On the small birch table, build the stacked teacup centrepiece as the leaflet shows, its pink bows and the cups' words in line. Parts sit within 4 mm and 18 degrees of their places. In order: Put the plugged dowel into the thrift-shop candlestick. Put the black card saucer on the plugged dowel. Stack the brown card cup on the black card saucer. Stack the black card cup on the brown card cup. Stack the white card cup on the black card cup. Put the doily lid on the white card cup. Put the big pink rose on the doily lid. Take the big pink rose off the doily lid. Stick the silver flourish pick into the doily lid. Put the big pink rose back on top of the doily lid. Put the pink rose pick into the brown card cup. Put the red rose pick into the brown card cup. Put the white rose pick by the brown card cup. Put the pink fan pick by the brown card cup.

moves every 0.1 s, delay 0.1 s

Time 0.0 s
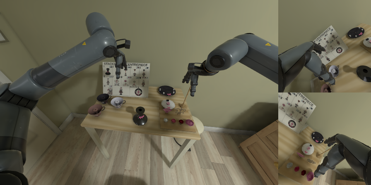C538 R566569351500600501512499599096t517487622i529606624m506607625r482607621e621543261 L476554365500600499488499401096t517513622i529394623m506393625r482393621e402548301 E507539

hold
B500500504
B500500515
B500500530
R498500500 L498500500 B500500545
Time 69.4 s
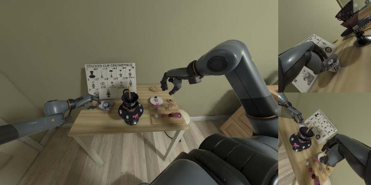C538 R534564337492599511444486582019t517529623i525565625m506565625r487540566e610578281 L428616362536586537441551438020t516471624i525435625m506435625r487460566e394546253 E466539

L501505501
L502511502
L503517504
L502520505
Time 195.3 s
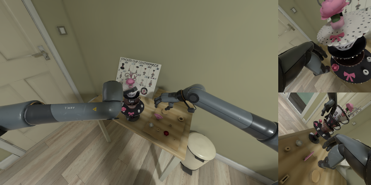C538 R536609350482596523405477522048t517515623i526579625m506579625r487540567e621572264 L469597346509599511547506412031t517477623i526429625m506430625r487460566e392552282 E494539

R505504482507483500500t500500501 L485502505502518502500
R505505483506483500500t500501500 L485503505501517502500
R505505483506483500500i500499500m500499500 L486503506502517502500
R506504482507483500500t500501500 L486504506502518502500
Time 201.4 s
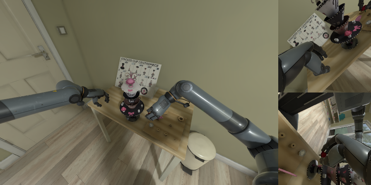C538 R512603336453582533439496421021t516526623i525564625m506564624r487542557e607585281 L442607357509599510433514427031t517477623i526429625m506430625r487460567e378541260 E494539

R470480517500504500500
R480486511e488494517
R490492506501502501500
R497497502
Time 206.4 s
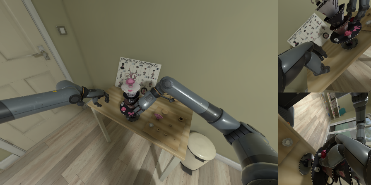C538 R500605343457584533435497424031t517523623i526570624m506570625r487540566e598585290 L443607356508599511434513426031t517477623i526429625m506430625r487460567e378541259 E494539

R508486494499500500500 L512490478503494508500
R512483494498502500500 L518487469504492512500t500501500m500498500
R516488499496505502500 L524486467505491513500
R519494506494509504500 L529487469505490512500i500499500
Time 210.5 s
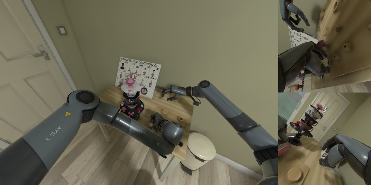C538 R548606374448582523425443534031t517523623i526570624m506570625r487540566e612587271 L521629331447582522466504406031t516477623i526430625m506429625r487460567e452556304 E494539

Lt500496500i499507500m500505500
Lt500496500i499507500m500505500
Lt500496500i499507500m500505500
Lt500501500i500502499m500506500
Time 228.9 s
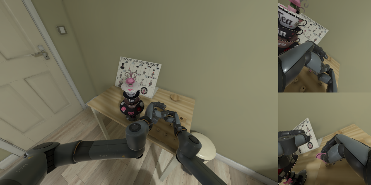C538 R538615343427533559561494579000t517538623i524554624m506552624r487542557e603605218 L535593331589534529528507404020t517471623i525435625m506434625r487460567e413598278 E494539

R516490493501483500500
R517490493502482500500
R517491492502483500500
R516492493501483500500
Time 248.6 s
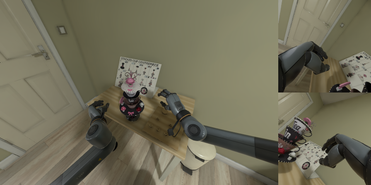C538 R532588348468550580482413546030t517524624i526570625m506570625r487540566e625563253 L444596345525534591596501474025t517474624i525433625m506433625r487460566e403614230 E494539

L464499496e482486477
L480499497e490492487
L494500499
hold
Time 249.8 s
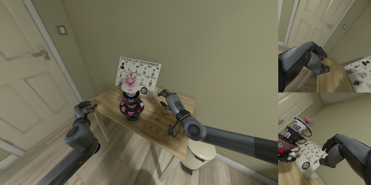C538 R532588348468550580482413546030t517524624i526570625m506570625r487540566e625563253 L432596343524534591597501474030t517476623i526430625m506430625r487460566e398610224 E494539

hold
hold
hold
hold
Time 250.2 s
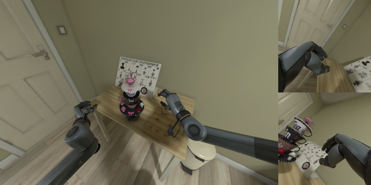C538 R532588348468550580482413546030t517524624i526570625m506570625r487540566e625563253 L432596343524534591597501474030t517476623i526430625m506430625r487460566e398610224 E494539

done
